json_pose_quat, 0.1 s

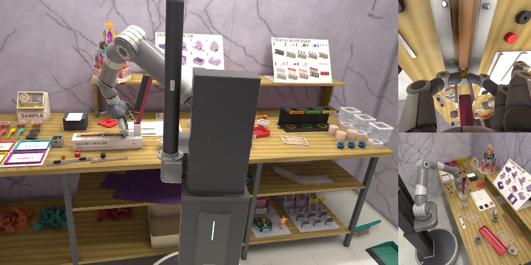R 470 386 89, 18 -29 -94, 98 15 14, 9, tips 0 -18 158, 30 112 168, 0 14 162, -30 112 168. Base. Camera -1008 149 739, 91 -8 -40, -6 -100 7
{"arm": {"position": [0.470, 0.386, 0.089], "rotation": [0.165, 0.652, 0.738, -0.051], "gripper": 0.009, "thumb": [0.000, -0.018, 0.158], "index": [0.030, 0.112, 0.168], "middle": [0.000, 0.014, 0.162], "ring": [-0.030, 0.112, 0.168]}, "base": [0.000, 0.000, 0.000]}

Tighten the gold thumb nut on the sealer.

{"arm": {"position": [0.471, 0.385, 0.088], "rotation": [0.160, 0.722, 0.669, -0.067], "gripper": 0.000, "thumb": [0.000, 0.002, 0.146], "index": [0.030, 0.109, 0.170], "middle": [0.000, -0.017, 0.138], "ring": [-0.030, 0.109, 0.170]}}
